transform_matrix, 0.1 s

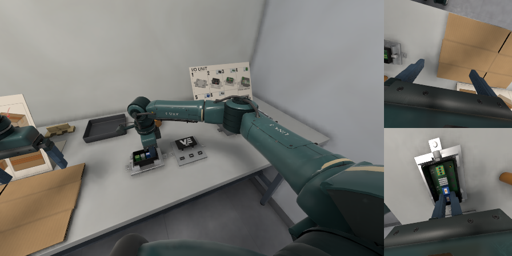R 523 -23 44, 1 -1 -100, 100 0 1, 13. L 463 274 158, 0 0 -100, 0 100 0, 110. Base. Camera 107 -32 466, 74 -29 -61, -37 -93 0
right matrix: 0.000 1.000 0.010 0.523 1.000 0.000 -0.009 -0.023 -0.009 0.010 -1.000 0.044; gripper: 0.013
left matrix: -1.000 0.000 0.002 0.463 0.000 1.000 0.000 0.274 -0.002 0.000 -1.000 0.158; gripper: 0.110
base: 0.000 0.000 0.000

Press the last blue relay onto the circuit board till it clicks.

right matrix: 0.000 1.000 -0.002 0.524 1.000 0.000 -0.014 -0.024 -0.014 -0.002 -1.000 0.042; gripper: 0.028
left matrix: -1.000 0.000 0.000 0.464 0.000 1.000 0.000 0.274 0.000 0.000 -1.000 0.158
